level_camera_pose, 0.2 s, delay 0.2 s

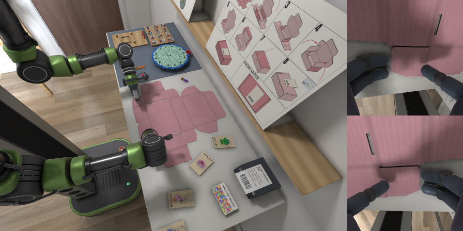R -72 715 264, -3 100 9, 32 9 -94, 47, tips 0 -33 129, 12 31 131, -12 32 131. L -172 711 538, 7 98 -21, 32 -22 -92, 47, tips 0 32 130, 12 -32 130, -12 -32 130. Base. Camera 723, 3 85 53, 100 -3 0
R482679316497600509532509406047t500500500i500500500m500500500 L457678384507598479532478408047t500500500i500500500m500500500 B500500500

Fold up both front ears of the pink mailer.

R481682316497600508532508406047m500499500 L457680384507598479531478408047
